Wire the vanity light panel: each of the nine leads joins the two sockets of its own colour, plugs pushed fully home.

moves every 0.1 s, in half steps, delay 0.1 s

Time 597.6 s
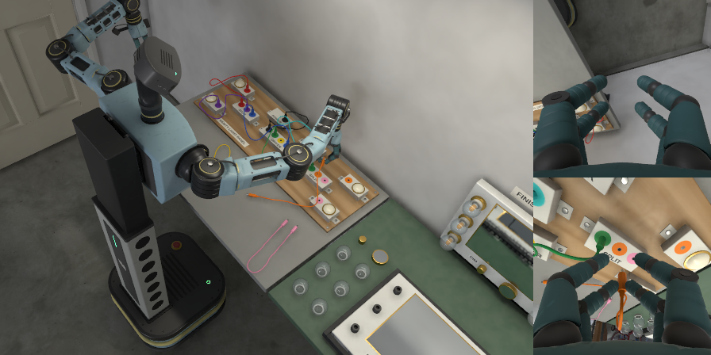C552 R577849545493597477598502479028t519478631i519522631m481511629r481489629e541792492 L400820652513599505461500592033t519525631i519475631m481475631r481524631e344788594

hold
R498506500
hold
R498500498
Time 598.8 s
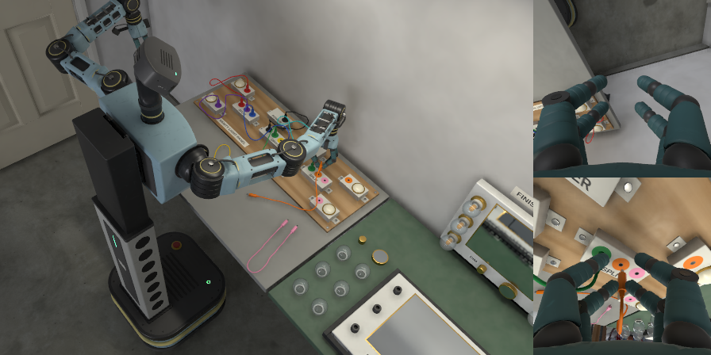C552 R576858547494596473598500480028t519478631i519522631m481511629r481489629e538796498 L400820652513599505461500592033t519525631i519475631m481475631r481524631e344788594

R498512492
R498510490
R498506490
R498506492
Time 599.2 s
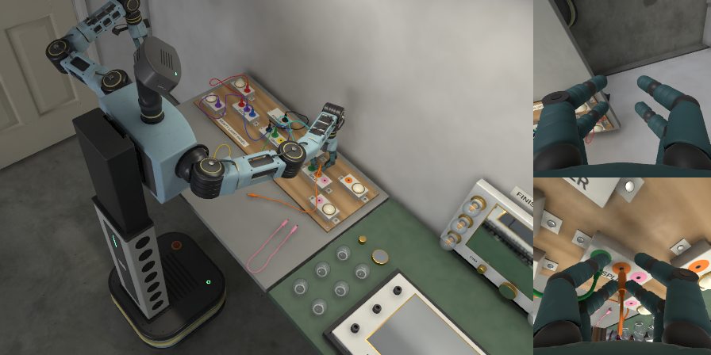C552 R576860546494596473598500480028t519478631i519522631m481511629r481489629e538797497 L400820652513599505461500592033t519525631i519475631m481475631r481524631e344788594

R498506494
R500508498
R500512498
R500516498
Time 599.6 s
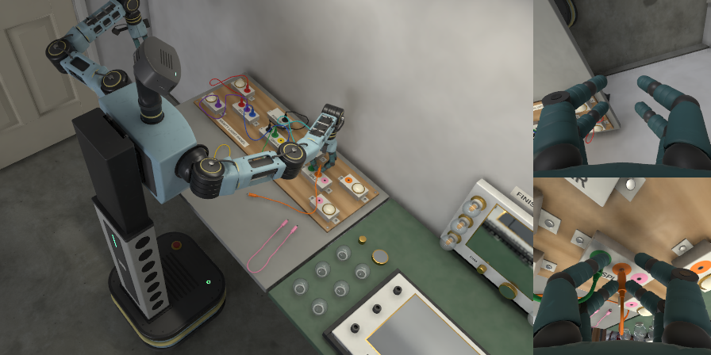C552 R576861546494596473598500480028t519478631i519522631m481511629r481489629e538797496 L400820652513599505461500592033t519525631i519475631m481475631r481524631e344788594

R500514496
hold
hold
hold
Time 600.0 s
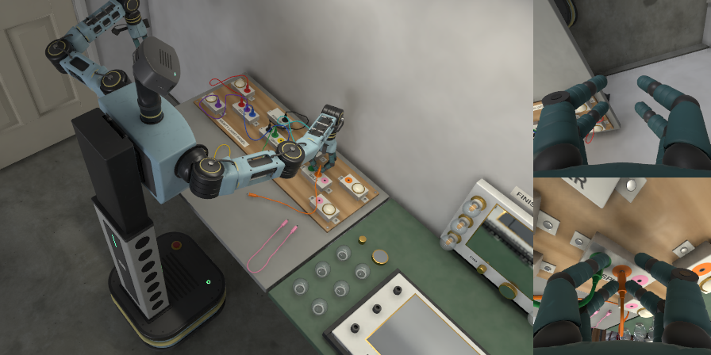C552 R576862546494596473598500480028t519478631i519522631m481511629r481489629e537798498 L400820652513599505461500592033t519525631i519475631m481475631r481524631e344788594

R500510498
R500510500
hold
R500510500
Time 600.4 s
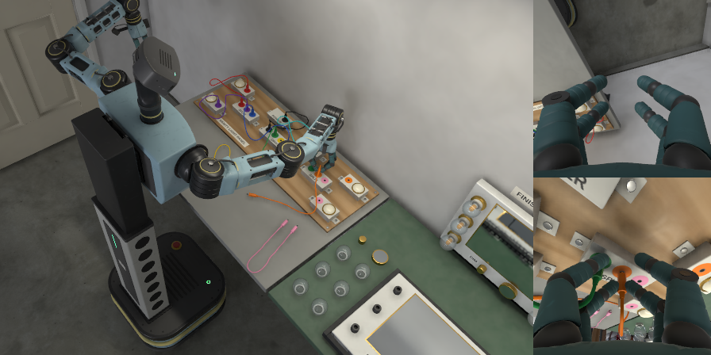C552 R576862546494596473598500480028t519478631i519522631m481511629r481489629e537798498 L400820652513599505461500592033t519525631i519475631m481475631r481524631e344788594

hold
hold
hold
R500502496m500492497r500508497
R502496494m500501500r500501500
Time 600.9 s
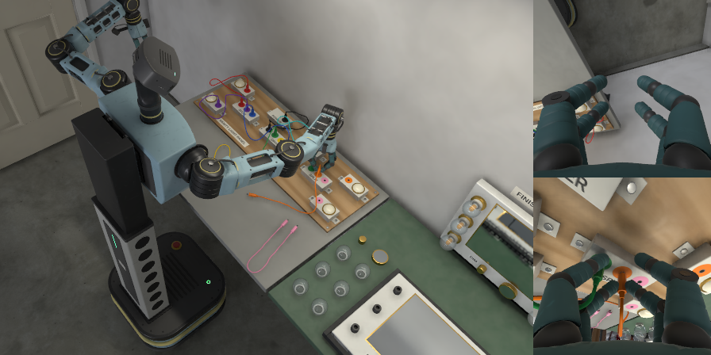C552 R576862546494596473598500480028t519478631i519522631m481511629r481489629e537798499 L400820652513599505461500592033t519525631i519475631m481475631r481524631e344788594

R502496494t500498500i500502500m500502500r500498500
R500496496t500497500i500503500m500503500r500497500
R498490496t500498500
R498484494r500498500
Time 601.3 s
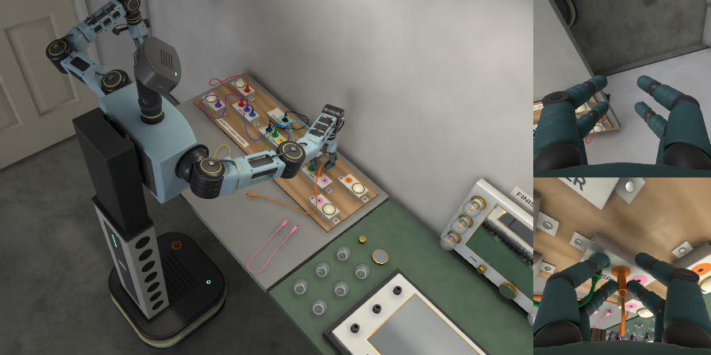C552 R576862546494596473598500480032t519476631i519524631m481514629r481486629e537798497 L400820652513599505461500592033t519525631i519475631m481475631r481524631e344789594

R498478494m500506501r500494501e506484494
R498480494m500508502r500493502
R498486494m500508502r500493502
Rm500506501r500495501
